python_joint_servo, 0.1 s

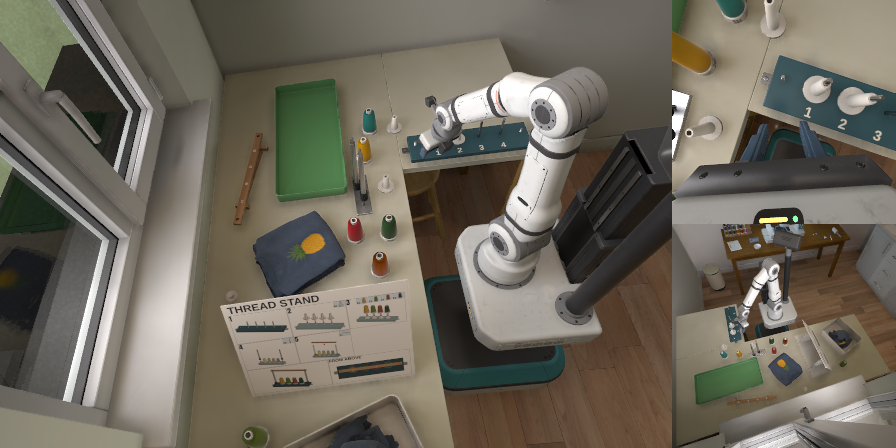R joints 67 -1 139 0 23 -1, 206 -345 881, 12 -29 -95, -92 -40 0, 44. Torso joints 374. Base. Camera 439 497 1907, 6 -52 -85, -99 7 -11
arm.servo_j([1.171, -0.017, 2.434, 0.004, 0.407, -0.013])
arm.gripper.move(0.044)
torso.move(0.374)
base.move(0.000, 0.000, 0.000)

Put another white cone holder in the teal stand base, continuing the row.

arm.servo_j([1.023, -0.023, 2.420, 0.017, 0.425, -0.034])
